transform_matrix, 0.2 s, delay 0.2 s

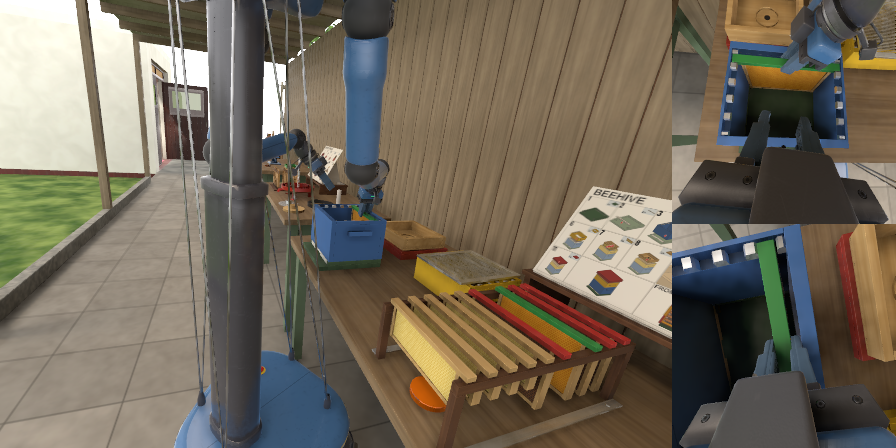R 528 28 895, 21 35 -91, 86 -51 0, 20. L 399 125 1009, 51 -39 -77, -61 -79 0, 36. Base. Camera -564 -690 1227, 75 59 -29, 64 -76 9
right matrix: 0.466 0.859 0.212 0.528 0.784 -0.512 0.351 0.028 0.410 0.003 -0.912 0.895; gripper: 0.020
left matrix: 0.606 -0.610 0.511 0.399 -0.468 -0.793 -0.391 0.125 0.643 -0.003 -0.765 1.009; gripper: 0.036
base: 0.000 0.000 0.000

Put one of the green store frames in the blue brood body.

right matrix: 0.465 0.860 0.213 0.527 0.784 -0.511 0.353 0.028 0.412 0.003 -0.911 0.894; gripper: 0.035
left matrix: 0.605 -0.610 0.511 0.399 -0.468 -0.793 -0.391 0.126 0.644 -0.003 -0.765 1.009
